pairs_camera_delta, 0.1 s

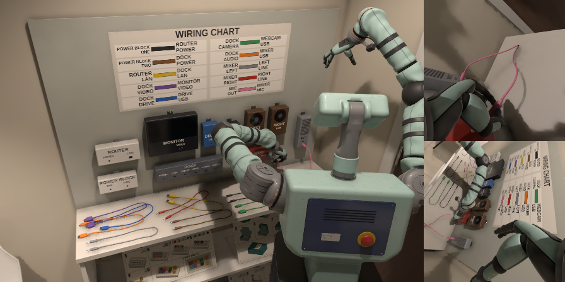R 498 -299 1209, 32 54 77, -92 -1 39, 81, tips 13 -10 103, 18 89 104, 3 90 105. L 324 108 1546, -10 70 70, -96 12 -26, 2, tips 15 -28 91, 15 -49 92, 6 -38 53. Base. Camera 921, 1 -88 -48

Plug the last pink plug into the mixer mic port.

R: position x=+0 y=+0 z=+0 thumb thumb_x=+0 thumb_y=+0 thumb_z=+0 index index_x=+0 index_y=+0 index_z=+0 | L: position x=+0 y=-5 z=-2 rotation rx=+4.2 ry=+0.2 rz=+1.1 grip=-2 thumb thumb_x=+0 thumb_y=-12 thumb_z=-6 index index_x=+3 index_y=+13 index_z=-8 middle middle_x=+0 middle_y=+0 middle_z=+0 | base forward=+0 left=+0 turn_left=+0.0
